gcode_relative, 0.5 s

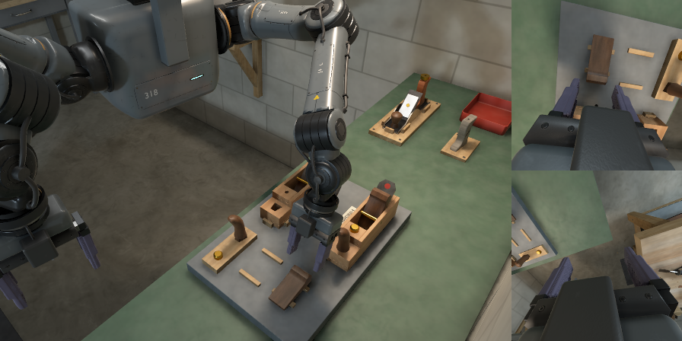R 502 -433 321, 0 0 -100, 0 -100 0, 94. L 591 -6 107, 4 -25 -97, -99 -17 0, 60. Base. Camera 958 -414 803, -61 46 -64, 62 78 -3

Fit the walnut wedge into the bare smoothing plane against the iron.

T2 G91 G1 X1.1 Y-8.8 Z-29.6
